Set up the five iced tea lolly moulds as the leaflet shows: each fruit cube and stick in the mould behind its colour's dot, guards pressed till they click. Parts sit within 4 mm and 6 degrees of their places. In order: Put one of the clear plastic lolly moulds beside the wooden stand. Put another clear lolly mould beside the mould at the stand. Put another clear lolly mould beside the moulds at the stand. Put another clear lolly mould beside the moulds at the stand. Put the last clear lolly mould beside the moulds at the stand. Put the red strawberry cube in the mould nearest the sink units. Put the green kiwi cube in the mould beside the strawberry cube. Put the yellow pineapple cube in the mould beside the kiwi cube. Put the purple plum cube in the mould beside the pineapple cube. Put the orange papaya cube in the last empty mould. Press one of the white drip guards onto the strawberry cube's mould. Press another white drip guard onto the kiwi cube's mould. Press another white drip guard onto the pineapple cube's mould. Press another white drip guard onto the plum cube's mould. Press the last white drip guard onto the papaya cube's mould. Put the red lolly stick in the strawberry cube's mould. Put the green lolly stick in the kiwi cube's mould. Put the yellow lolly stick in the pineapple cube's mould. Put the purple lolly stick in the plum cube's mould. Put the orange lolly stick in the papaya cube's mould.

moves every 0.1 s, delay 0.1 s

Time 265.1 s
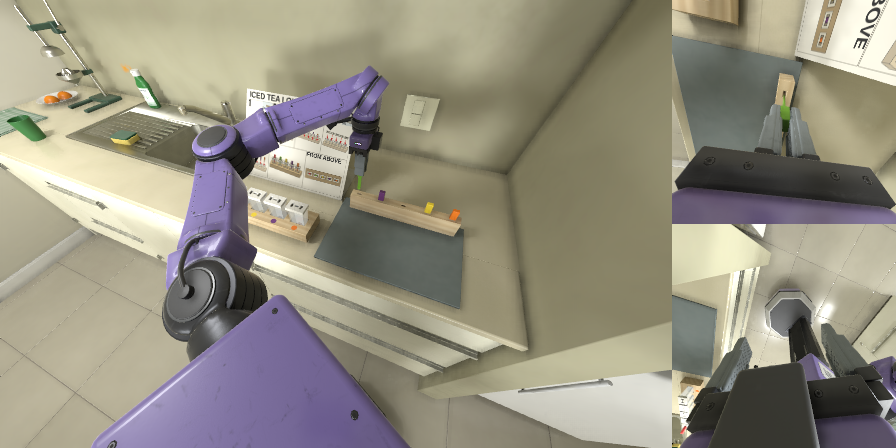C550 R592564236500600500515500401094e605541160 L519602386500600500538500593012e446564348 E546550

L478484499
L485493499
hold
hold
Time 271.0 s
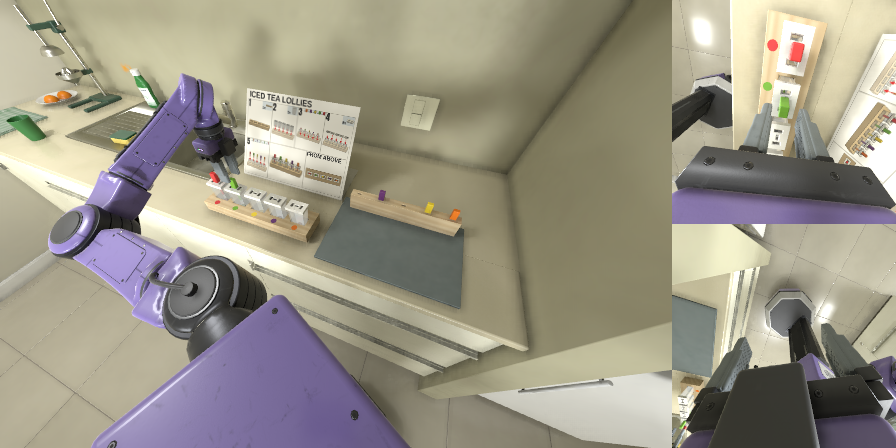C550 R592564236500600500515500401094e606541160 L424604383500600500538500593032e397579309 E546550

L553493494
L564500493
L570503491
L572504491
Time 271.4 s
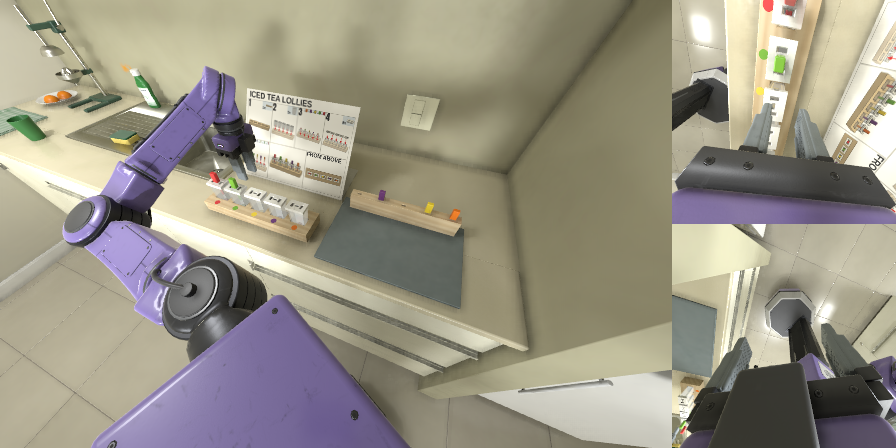C550 R592564236500600500515500401094e606541160 L438602382500600500538500593032e399579314 E546550

L573504490
L573505490
L574505490
L574505491500501499500
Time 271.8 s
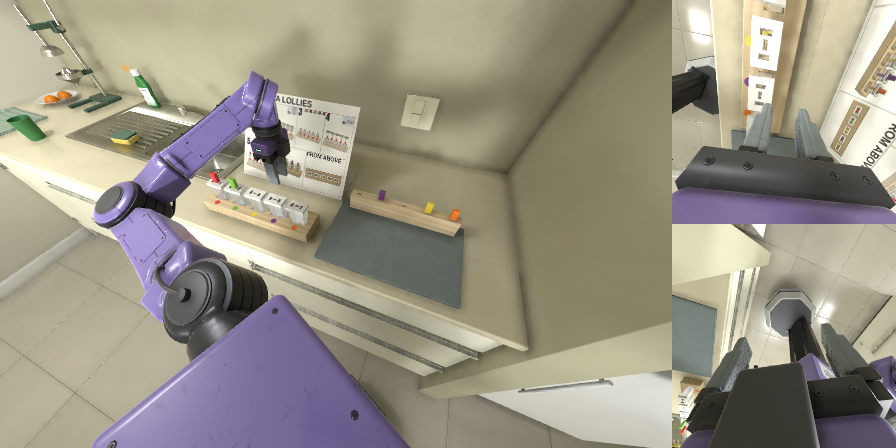C550 R592564236500600500515500401094e606541160 L463604378499600500538500592032e406579323 E546550

L574505491
L574505491
L573505490
L574505490
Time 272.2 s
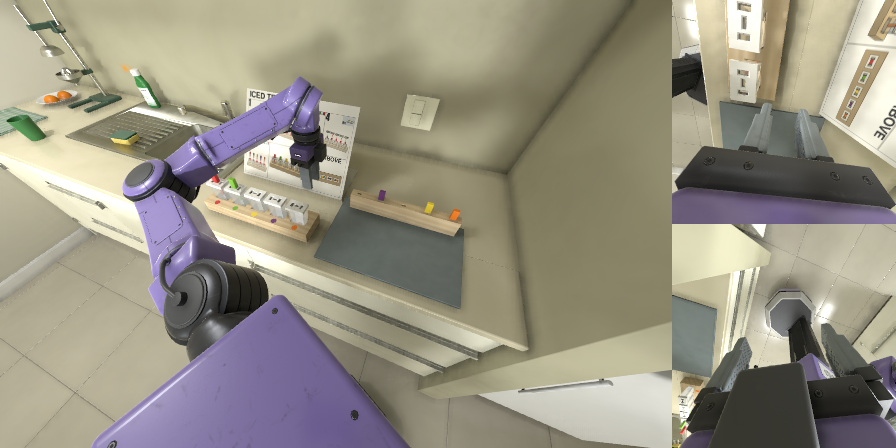C550 R592564236500600500515500401094e606541160 L487605376499600500539500592032e415574333 E546550

L574505491e549482529
L574505491
L575506491
L575506490
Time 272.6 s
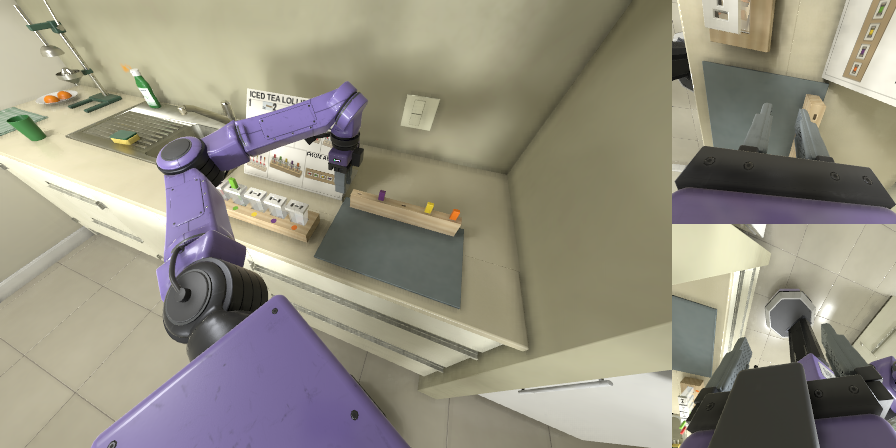C550 R592564236500600500515500401094e606541160 L510607373499600500539500592032e430567343 E546550

L575506490
L575505490500501499500
L575505491
L575506491
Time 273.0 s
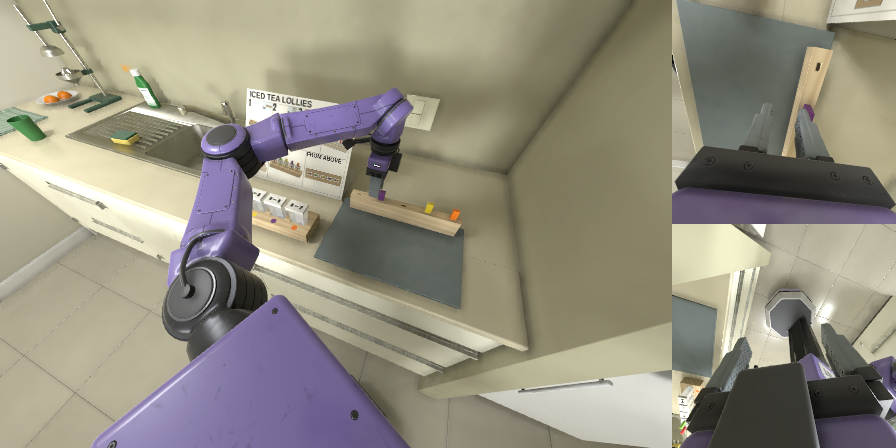C550 R592564236500600500515500401094e606541160 L533609370499600500539500592032e450564349 E546550

L574506491
L572506491
L568505491
L558504493
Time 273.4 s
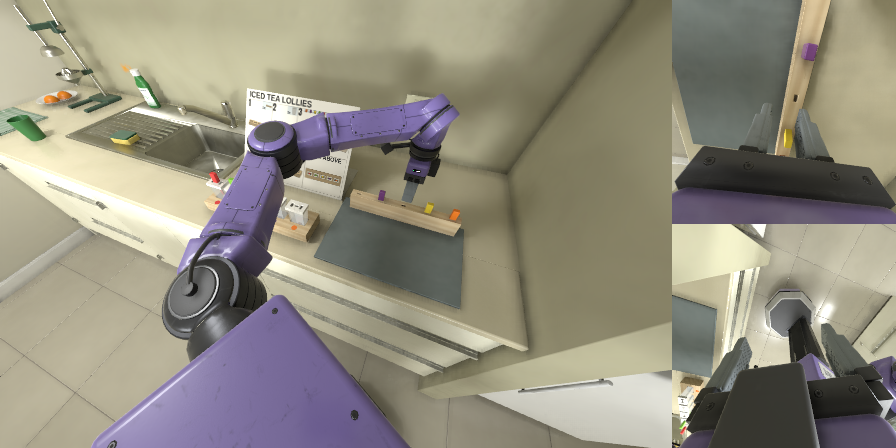C550 R592564236500600500515500401094e606541159 L556610367499600500540501592032e472562349 E546550

L544503495
L528502497
hold
L506500500
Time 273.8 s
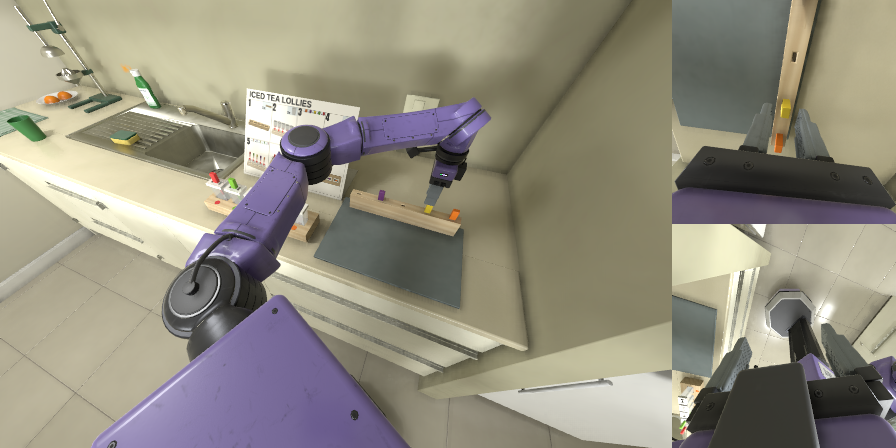C550 R592564236500600500515500401094e605541160 L569611365499600500540500592032e487563345 E546550

hold
hold
hold
L500506501500499500500
L500512501500498500500
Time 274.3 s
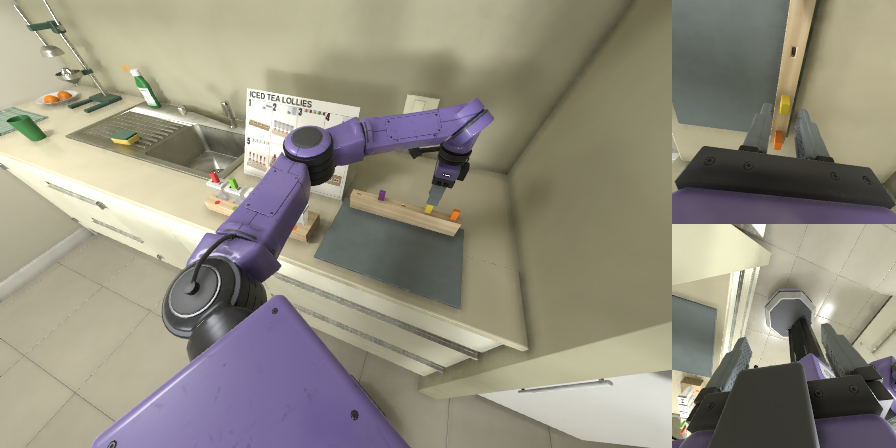C550 R592564236500600500515500401094e606541160 L570611365500600500540500592032e489563345 E546550

L500521501
L501525501
L500524500
L500519500
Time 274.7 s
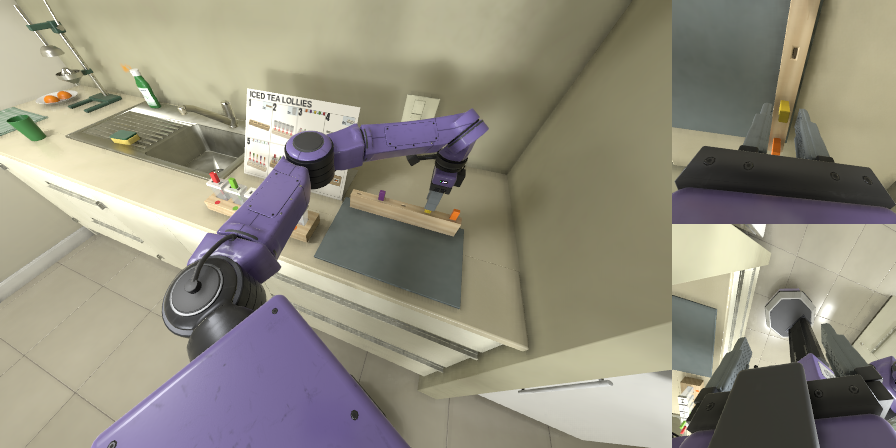C550 R592564236500600500515500401094e606541160 L571617365500600500538500592032e489565345 E546550

hold
hold
hold
L500501500500500500476
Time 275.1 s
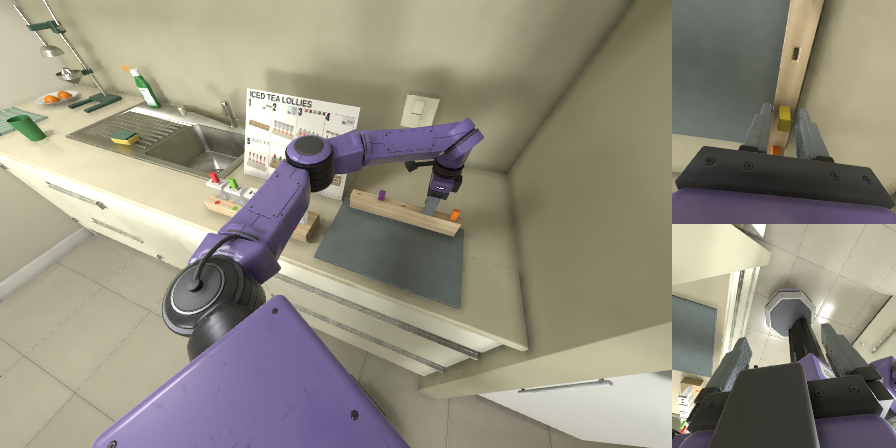C550 R592564236500600500515500401094e606541160 L571621365500600500538500592032e489568346 E546550

hold
L500500500
hold
L500499500
L500494500
L500487500
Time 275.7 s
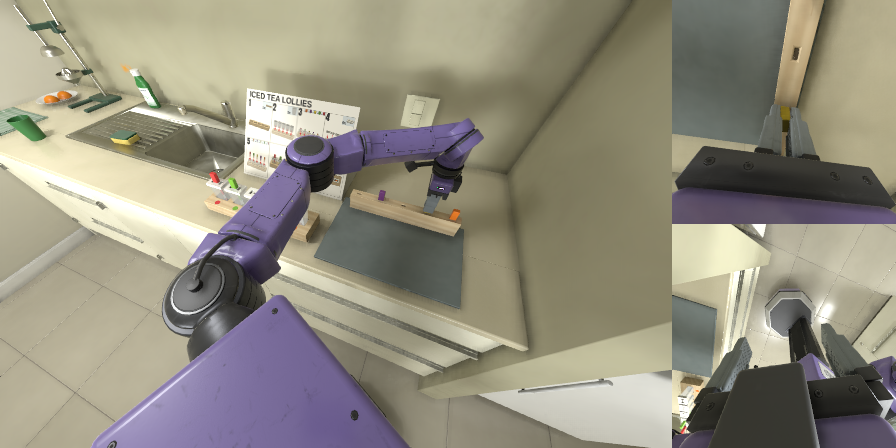C550 R592564236500600500515500401094e606541160 L571621365500600500538500592012e489568346 E546550

L500473500
L500461500
L500452499
L499448499
